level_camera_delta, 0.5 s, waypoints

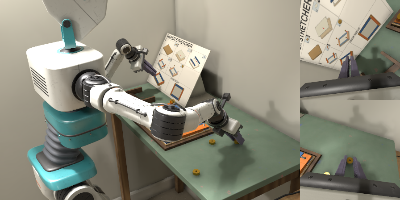R 295 746 1163, 49 77 41, 64 0 -77, 24. L -26 650 1703, 51 72 47, -13 61 -78, 6. Base. Camera 771, -3 43 90, 100 7 0

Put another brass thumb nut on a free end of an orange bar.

R460444538500500500476 L500500500500500500502 B500500500
